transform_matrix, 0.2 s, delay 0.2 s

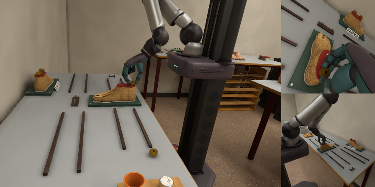R 371 98 105, -1 2 -100, 99 -15 -1, 17, tips 16 29 124, 24 61 125, 5 60 125, -10 43 56, -22 42 50. Base. Camera 561 948 378, -25 -90 -35, -97 23 10
matrix: 0.146 0.989 -0.011 0.371 0.989 -0.146 0.016 0.098 0.014 -0.013 -1.000 0.105; gripper: 0.017; thumb: 0.016 0.029 0.124; index: 0.024 0.061 0.125; middle: 0.005 0.060 0.125; ring: -0.010 0.043 0.056; little: -0.022 0.042 0.050
base: 0.000 0.000 0.000

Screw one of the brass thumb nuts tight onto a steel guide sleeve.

matrix: 0.942 0.336 0.001 0.371 0.336 -0.942 -0.004 0.099 0.000 0.004 -1.000 0.106; gripper: 0.002; thumb: 0.018 0.054 0.115; index: 0.022 0.049 0.120; middle: 0.005 0.049 0.119; ring: -0.011 0.044 0.056; little: -0.021 0.041 0.051
